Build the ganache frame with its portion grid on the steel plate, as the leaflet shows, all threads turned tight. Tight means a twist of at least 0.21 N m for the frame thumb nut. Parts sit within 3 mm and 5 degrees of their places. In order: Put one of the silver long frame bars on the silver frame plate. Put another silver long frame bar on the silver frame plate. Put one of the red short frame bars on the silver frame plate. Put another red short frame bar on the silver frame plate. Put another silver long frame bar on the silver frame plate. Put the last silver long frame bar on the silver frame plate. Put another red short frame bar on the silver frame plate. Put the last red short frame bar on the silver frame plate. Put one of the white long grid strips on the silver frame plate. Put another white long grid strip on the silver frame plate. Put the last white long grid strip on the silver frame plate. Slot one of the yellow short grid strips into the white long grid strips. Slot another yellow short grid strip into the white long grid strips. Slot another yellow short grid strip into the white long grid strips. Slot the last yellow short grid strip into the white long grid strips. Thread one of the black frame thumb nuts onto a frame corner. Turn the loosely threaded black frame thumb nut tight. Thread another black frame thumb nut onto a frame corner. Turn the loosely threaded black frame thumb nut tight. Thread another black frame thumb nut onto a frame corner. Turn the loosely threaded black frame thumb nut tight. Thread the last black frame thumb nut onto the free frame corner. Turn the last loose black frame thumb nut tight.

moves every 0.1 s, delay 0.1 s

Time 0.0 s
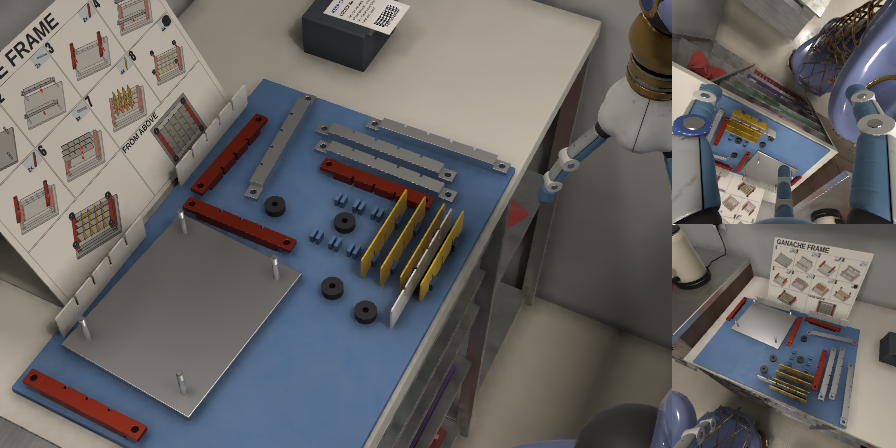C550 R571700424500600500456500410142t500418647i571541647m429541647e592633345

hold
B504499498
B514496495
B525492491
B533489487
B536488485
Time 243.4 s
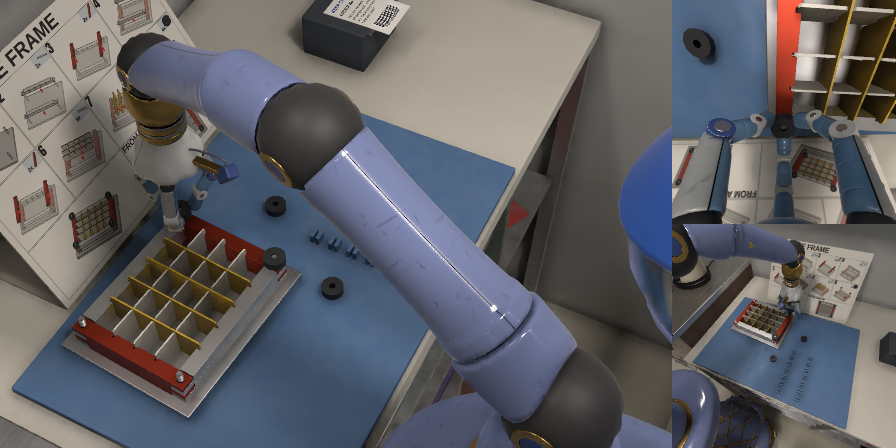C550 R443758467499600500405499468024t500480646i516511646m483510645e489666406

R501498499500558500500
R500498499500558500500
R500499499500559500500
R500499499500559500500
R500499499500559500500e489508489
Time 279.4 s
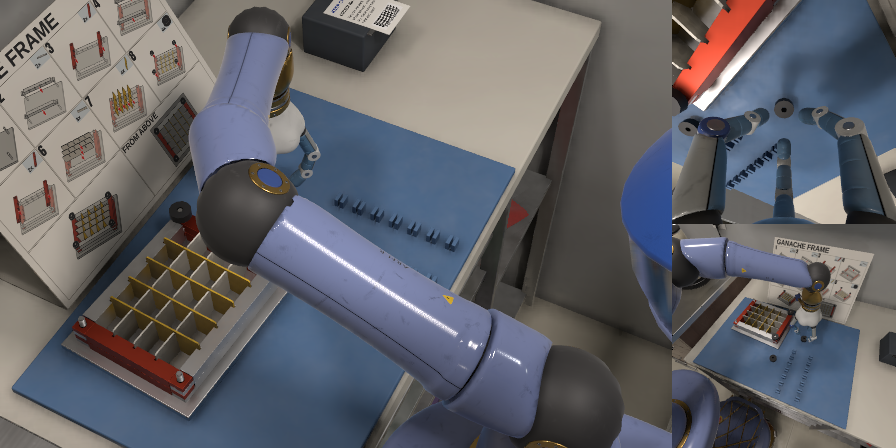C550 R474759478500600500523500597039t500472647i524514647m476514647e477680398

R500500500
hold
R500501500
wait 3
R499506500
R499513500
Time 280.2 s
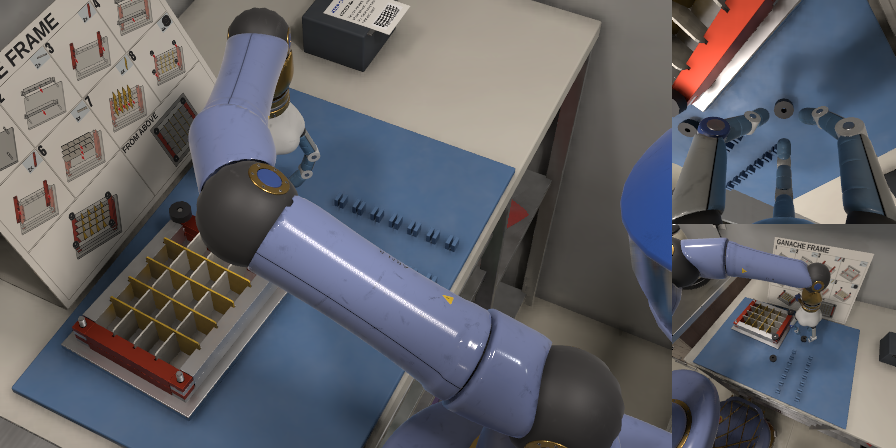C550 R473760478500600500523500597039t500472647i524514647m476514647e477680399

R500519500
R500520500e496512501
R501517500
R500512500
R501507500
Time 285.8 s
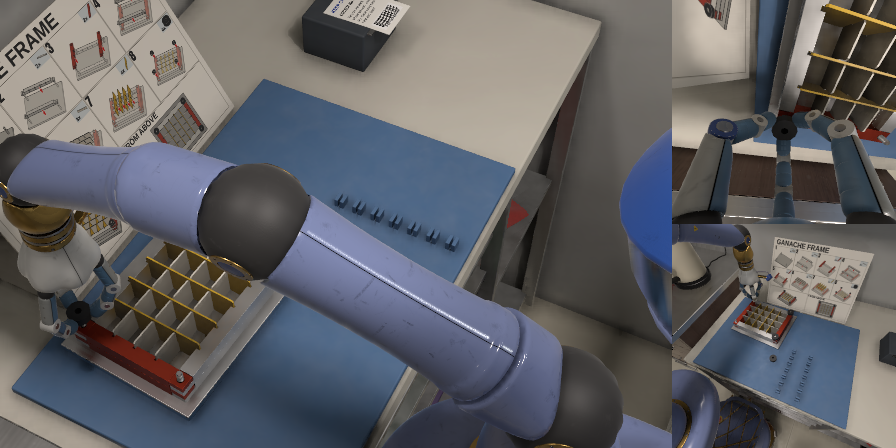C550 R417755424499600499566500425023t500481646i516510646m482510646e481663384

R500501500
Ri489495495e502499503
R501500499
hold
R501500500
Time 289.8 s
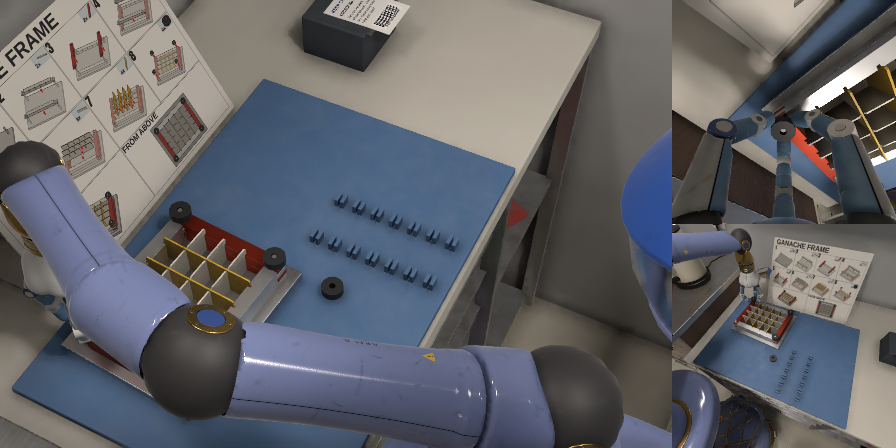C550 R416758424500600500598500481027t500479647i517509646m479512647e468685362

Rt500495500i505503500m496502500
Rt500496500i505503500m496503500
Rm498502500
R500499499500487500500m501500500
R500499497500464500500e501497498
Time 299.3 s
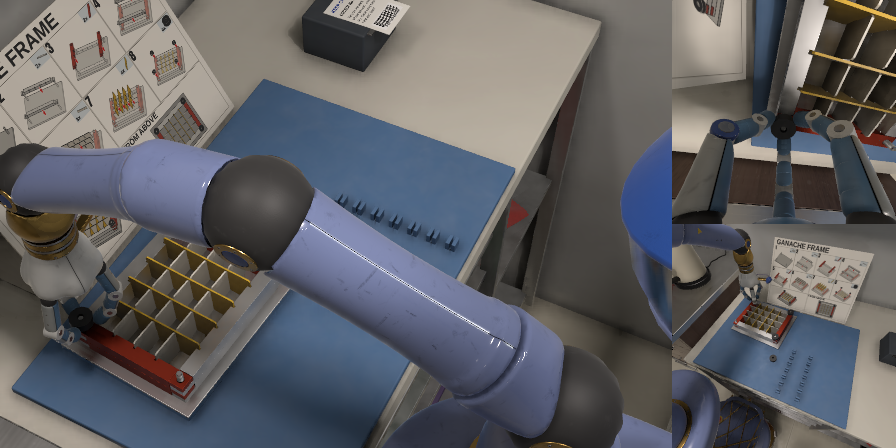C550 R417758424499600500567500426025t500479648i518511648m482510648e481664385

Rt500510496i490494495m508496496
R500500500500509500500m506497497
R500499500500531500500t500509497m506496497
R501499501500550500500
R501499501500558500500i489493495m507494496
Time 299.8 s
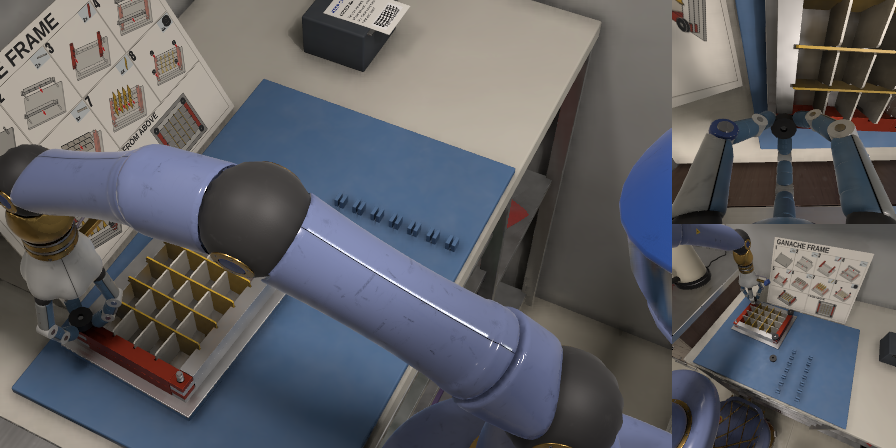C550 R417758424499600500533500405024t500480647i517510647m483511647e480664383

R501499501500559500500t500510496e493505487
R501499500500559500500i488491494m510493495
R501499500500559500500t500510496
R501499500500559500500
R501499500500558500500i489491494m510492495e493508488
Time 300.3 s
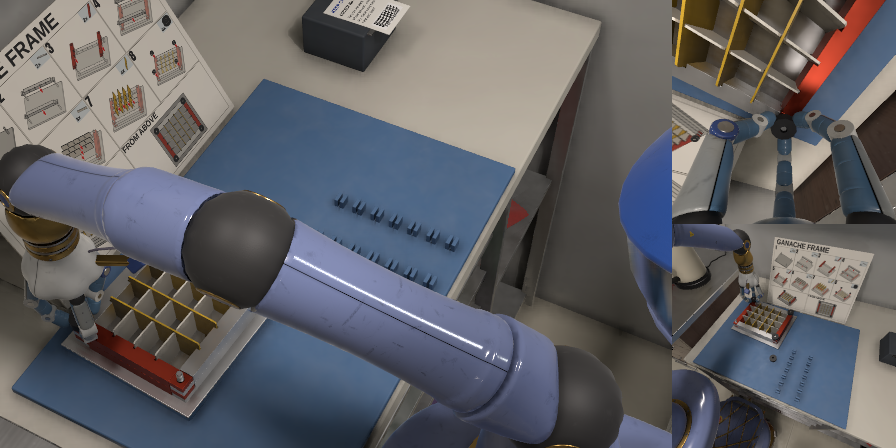C550 R417758424499600500432499427023t500481647i516511647m483511647e477667377

R501499500500559500500
R501499500500559500500
R501499500500559500500e493509489
R500498501500558500500
R500498500500558500500
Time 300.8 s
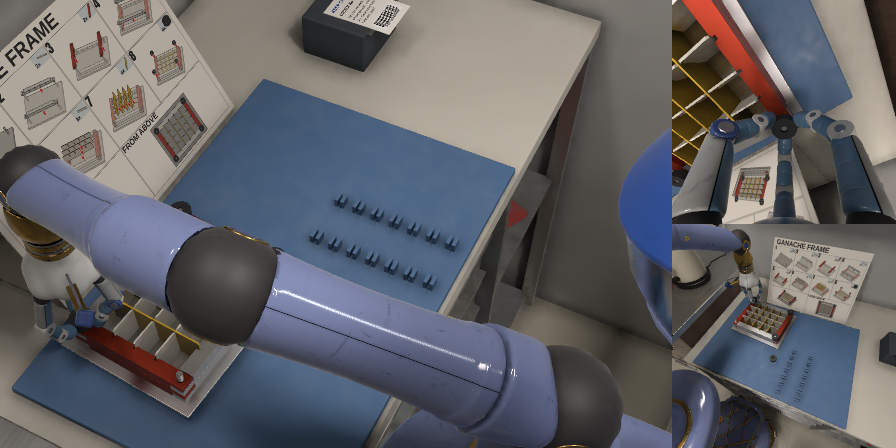C550 R416758424499600500403499526023t500481647i517511647m483511647e473671370

R500498500500559500500
R500498500500559500500e495510490
R500498500500559501500
R500499500500558501500
R500499500500558500500e496510492
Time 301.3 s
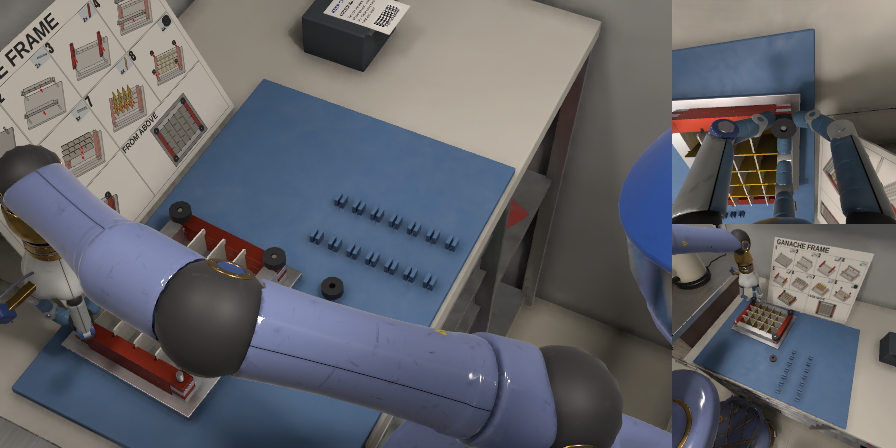C550 R416758424499600500478500597023t500480647i517510647m483510647e471676366

R500498499500558500500
R500499499500560500500
R500499499500559500500e496511493
R499499499500558500500m508492495
R499499500500558500500
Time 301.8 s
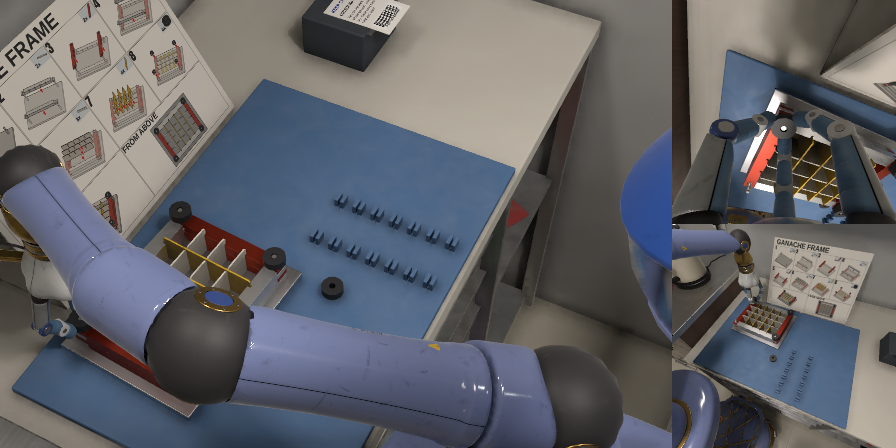C550 R416759423500600500575500566023t500481647i517510647m483511647e469682363

R500499500500559500500t500506497i493494496m505495497e497510495
R500499500500559500500t500501500i499499500m501499500
R500499500500550500500t500499500i501500500m499500500
R500499500500527500500t500498500i501500500m499500500
R500499500501509500500t500498499i501501499m498500499
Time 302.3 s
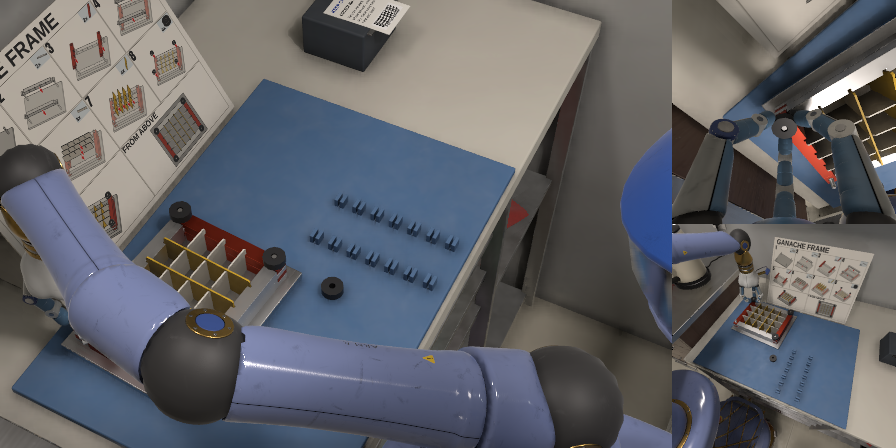C550 R416758423500600499599500483027t500479647i519511648m482512647e468685361

Rt500497500i502501500m498500500
Rt500494500i505503499m494502499
R500500501499492500500m495502500
R500500500500471500500m497501500e500498502
R500500500500451500500i501500500
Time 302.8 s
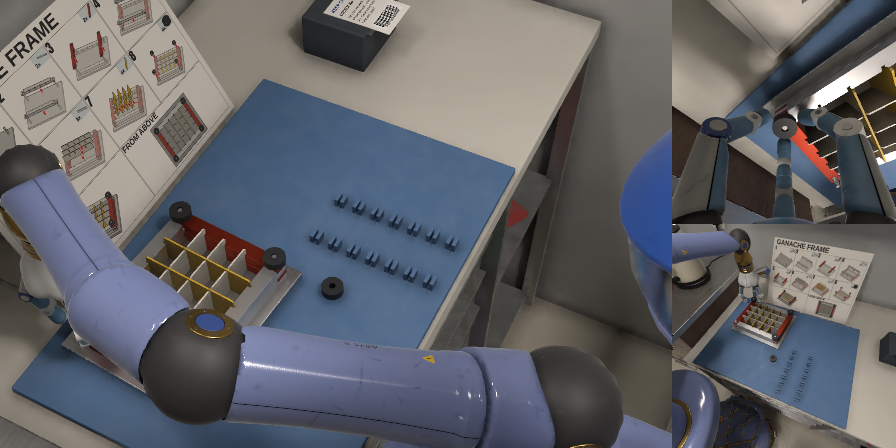C550 R416758424500600500600500500038t500473647i523514647m477514647e468685361

R500500499500443500500
R500500500500442500500e503492503
R501499500500441500500
R501499500500441500500
R501499501500441500500e503491505
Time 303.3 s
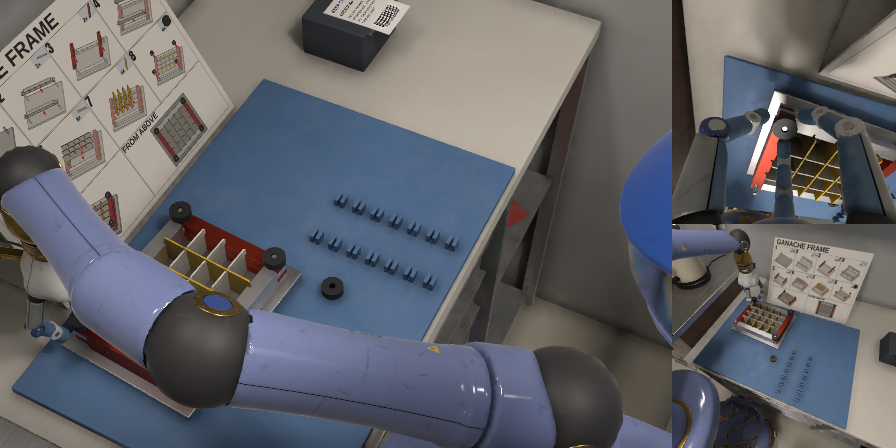C550 R416758423499600500548500588038t500473647i523514647m476514647e470680364

R500499500500441500500
R500500499500441500500
R501500500500442500500
R501499501500441500500e504492507
R500499500500441500500
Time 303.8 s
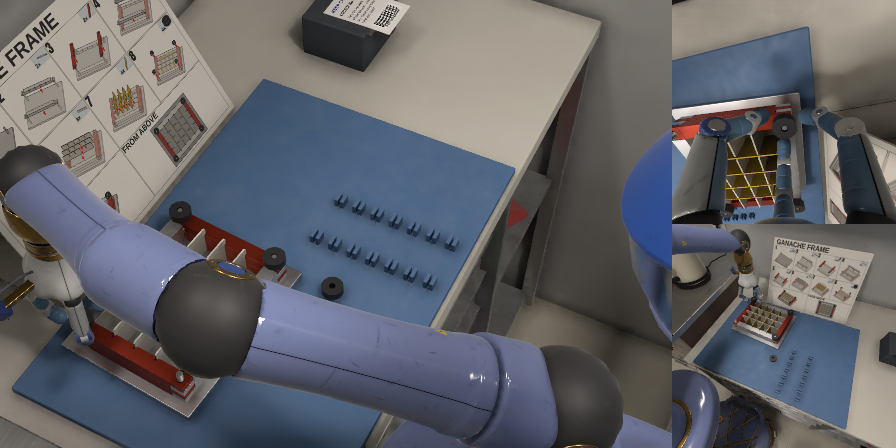C550 R417758423499600500455500589038t500473647i523514647m476514647e471675367

R500500500500441500500
R500500501500441500500
R501500501500442500500e504493509
R500500500500442500500
R500500499500442500500
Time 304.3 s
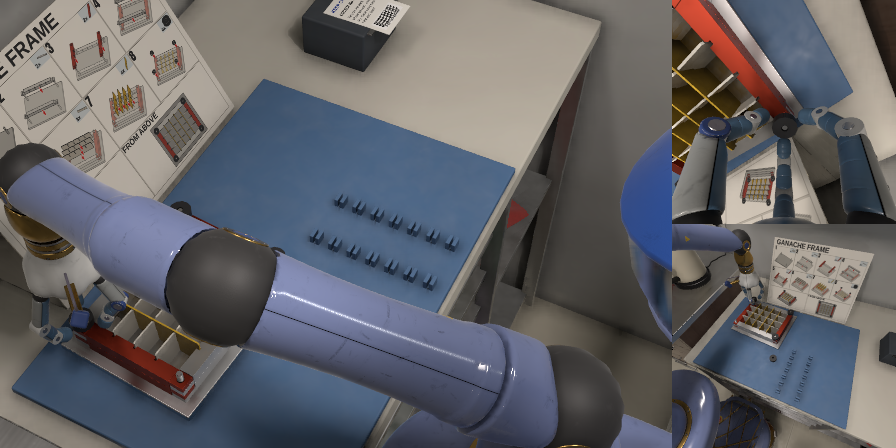C550 R417758424499600499400499502038t500473647i523514647m476514647e474671371

R501500500500441500500
R501500500500441500500e505494510
R500500500500441500500
R499499500500441500500
R500499500500441500500
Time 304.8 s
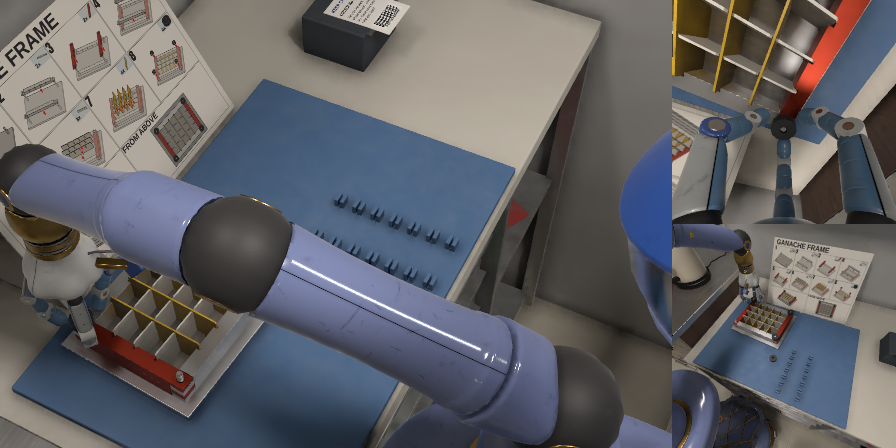C550 R417758424499600499462499408038t500473647i523514647m476514647e477666379

R501500500500442500500e505495509
R500500499500441500500t500505500i496498500m504498500
R499500499500441500500t500510500i492495500m509495500
R500500500500449501500t500503499i497498499m503498499
R500500500500470501500t500506498i493496497m508496497
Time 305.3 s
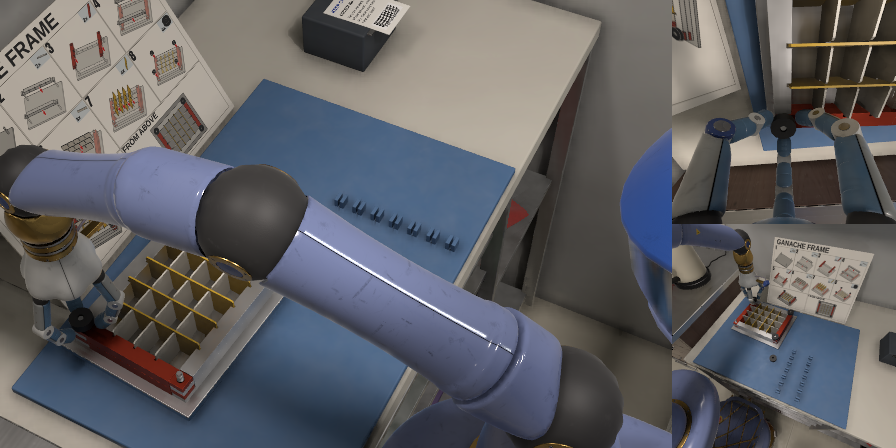C550 R416758424500600500554500416027t500479647i519511647m481511647e480665383

Rt500508496i491495495m510495495
R500499499500499500500t500507497i493496497m507496496
Rt500505498i495496498m505496498
R500499500
R500499500500501500500
R500499500500517500500t500506498i493495497m507496497
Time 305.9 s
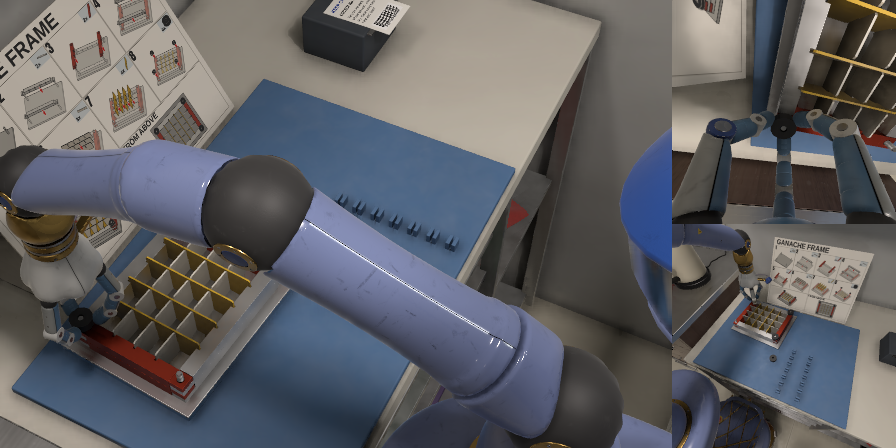C550 R417758424500600500567500426024t500479646i518510646m483510646e481664385

R501499500500540500500
R501499501500555500500t500507497m507495496
R501499501500559500500t500508497i491495496m508493496
R501499501500559500500t500509496i490495495m509493495e494505487
R501499501500559500500t500510496i489494495m510492494
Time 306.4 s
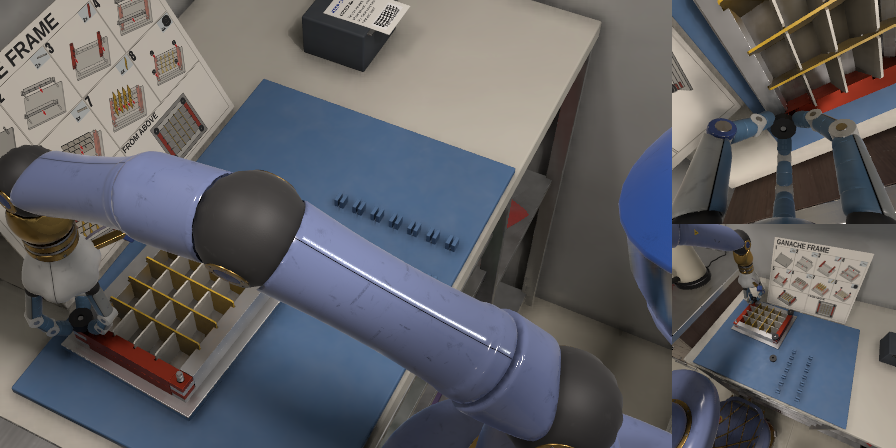C550 R416758424499600499481499402024t500480646i517510646m483510646e479665380

R501499501500558499500t500509496i490493495
R501499500500558500500m511491494e494506486
R501499500500559500500
R501499500500559500500
R501499501500559500500
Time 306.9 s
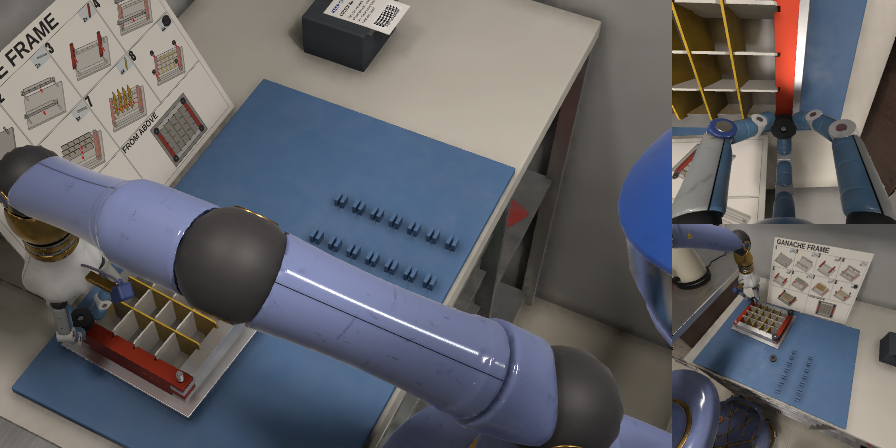C550 R416759424499600500404499471023t500480646i517510646m483510646e475669374

R501498500500559500500e494508488
R501498500500559500500
R501498500500559500500
R501498500500559500500
R500498499500559500500e494511490
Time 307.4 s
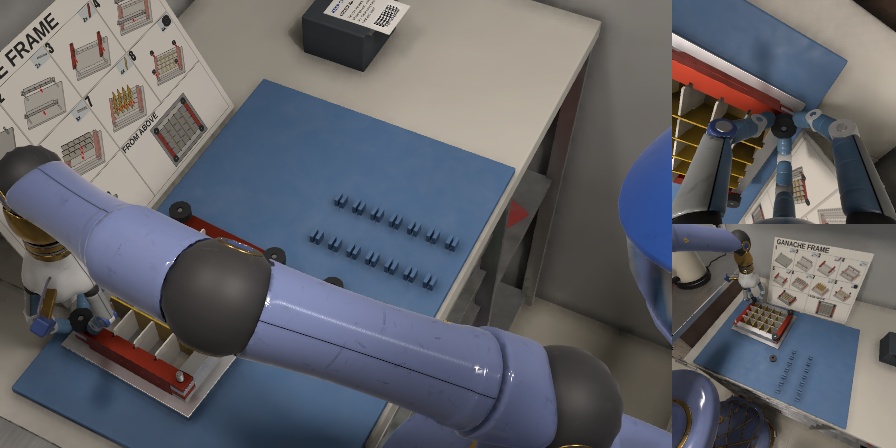C550 R416759424499600500422499563023t500480646i517510646m484510646e473672370

R500498499500558500500i489493494m509490494
R500498499500558500500
R500498499500559500500e496510492
R500498499500559500500
R499498499500559501500
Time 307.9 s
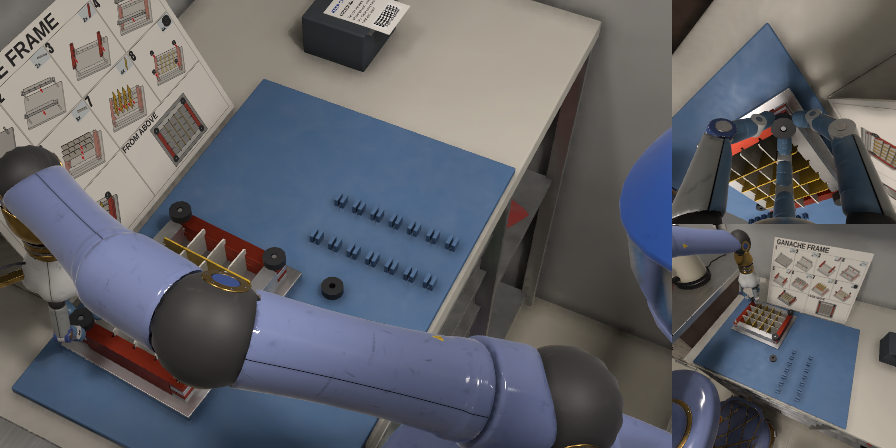C550 R417759424500600500518500598023t500480646i518509646m484511646e470678365

R499499499500559501500e496510493
R499499499500559500500i488496495m508487494
R499499500500559500500
R500499501500559500500t500505498i488502496m506490495
R500499500500558500500i489505497m505487495e497510495
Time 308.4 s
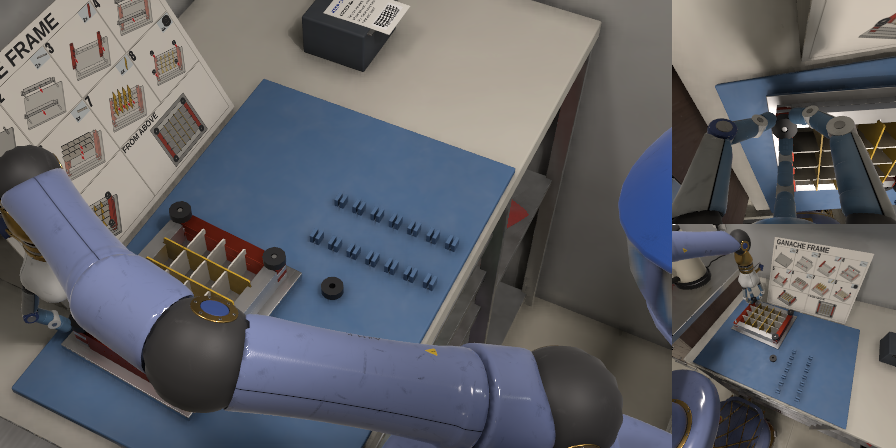C550 R416759423500600500598500520023t500481645i519503645m485513646e468683362

R500499500500542500500t500506497i487507496m505484494
R500500500500500500500t500508497i485508496m506482493
Rm506481493
Ri489499495
Rt500509496i492495496
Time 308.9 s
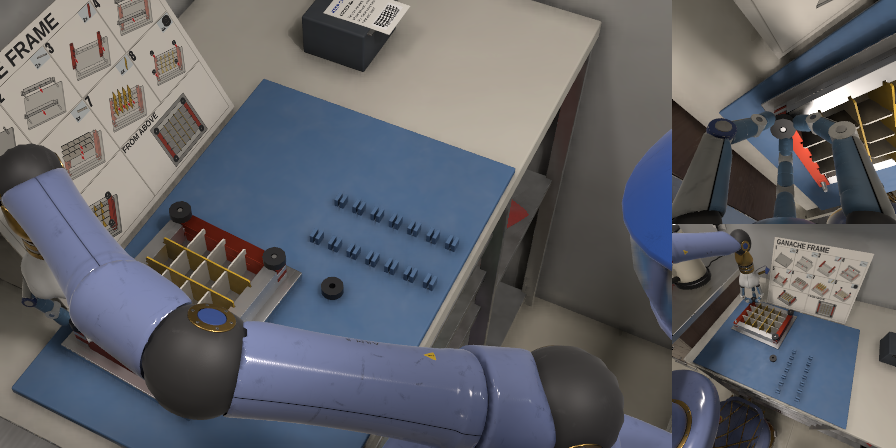C550 R417759424500600500600500500023t500480646i514512645m483512646e468684362

Ri493494496
hold
R499500499500503500500
R499500499500508500500
R499500499500510500500
R499500499500511500500i493496497
R499500500500512500500
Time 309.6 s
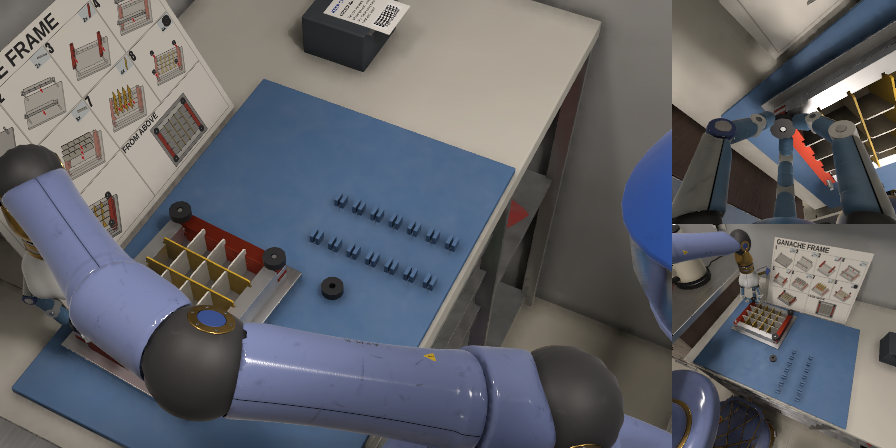C550 R417759424500600500600500490023t500479646i515511645m484513646e468685362

R499500500500512500500
R500500501500510500500i489495495m509488494
R500500501500507500500m510494495
R500500501500505500500
R500500501500505500500
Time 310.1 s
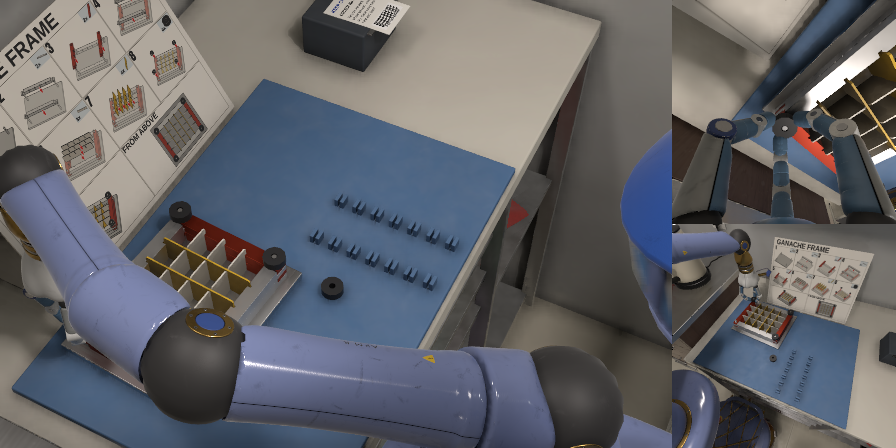C550 R416759423500600500596500473023t500480646i518510646m482505645e468685362

R500500501500505500500
R500500501500504500500t500508497i487495495m511494495
R500500501500506500500
R500500500500509500500
R500500500500512500500
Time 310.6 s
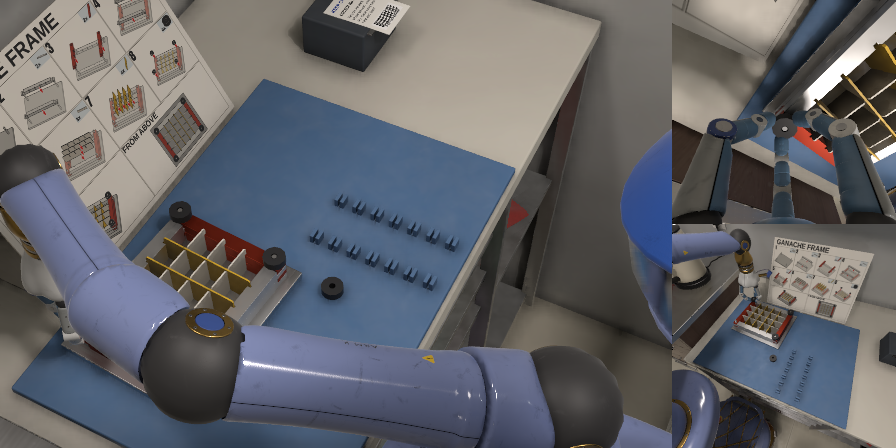C550 R416759424500600500593500463023t500481646i518509646m481507646e467685362

R500500500500512501500m512493494e499504497
R500500500500509501500
Ri486498494
hold
hold
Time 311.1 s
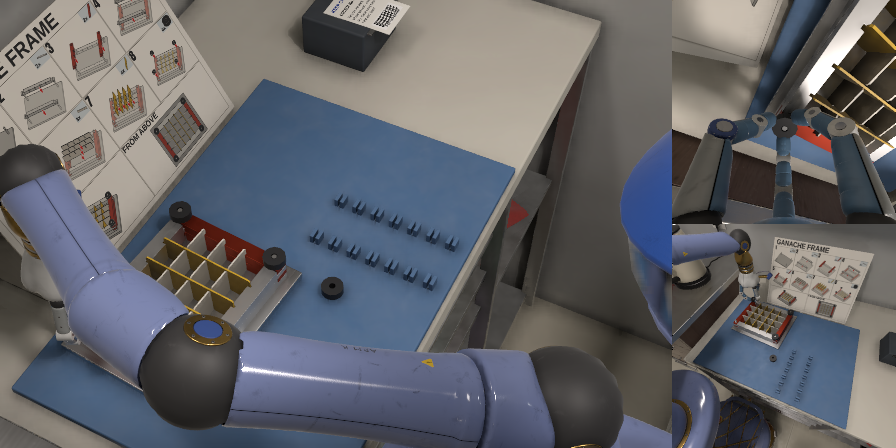C550 R416758423499600499587500450023t500481646i519507646m482509646e467686361

Rt500505498i490498496m508493496
Rt500501499i497500499m502498499
Rt500499500i501500500m499500500
Rt500499500i501501500m499501500
Rt500498500i501501500m498501500
Rt500497500i502502500m498501500
Rt500495500i504504500m495502500
Rt500495500i504505500m496502500
Ri502504500m497502500
Rt500497501
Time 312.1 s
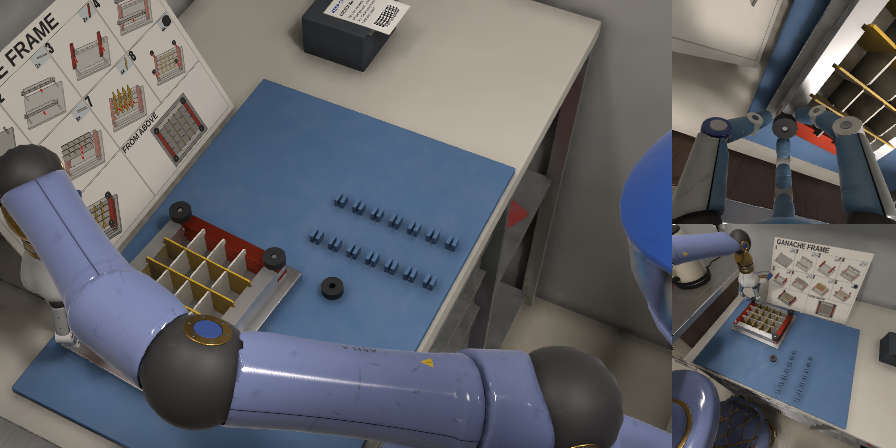C550 R416759423499600499587500450036t500474646i524512646m477512646e467686361

Ri500502501
Ri500501500
R500500500500496500500i500501500
R500500500500478499500
R500500500500460499500
R500499500500451500500e502493503
